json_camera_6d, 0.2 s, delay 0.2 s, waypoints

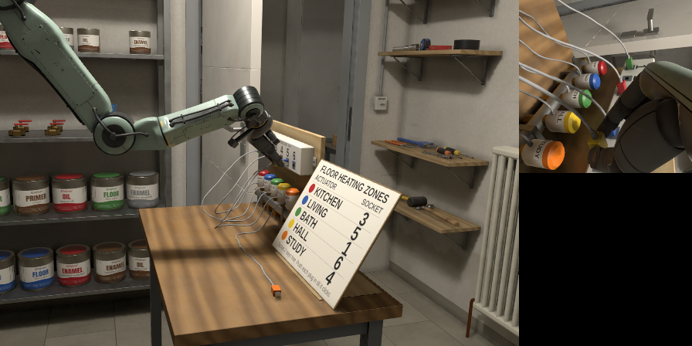R 52 -37 1508, 59 70 40, -33 -24 91, 6, tips 20 36 148, 22 69 150, 8 54 76, -13 52 67. Base. Camera 504, 3 -98 -21
{"arm": {"position": [0.052, -0.037, 1.508], "rotation": [-0.732, 0.676, -0.090, -0.335, -0.241, 0.911], "gripper": 0.006, "thumb": [0.020, 0.036, 0.148], "index": [0.022, 0.069, 0.150], "middle": [0.008, 0.054, 0.076], "ring": [-0.013, 0.052, 0.067]}, "base": [0.000, 0.000, 0.000]}

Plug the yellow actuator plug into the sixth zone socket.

{"arm": {"position": [0.066, -0.031, 1.514], "rotation": [-0.727, 0.680, -0.100, -0.344, -0.233, 0.910], "gripper": 0.000, "thumb": [0.020, 0.043, 0.147], "index": [0.022, 0.062, 0.148], "middle": [0.008, 0.053, 0.076], "ring": [-0.013, 0.052, 0.067]}, "base": [0.000, 0.000, 0.000]}
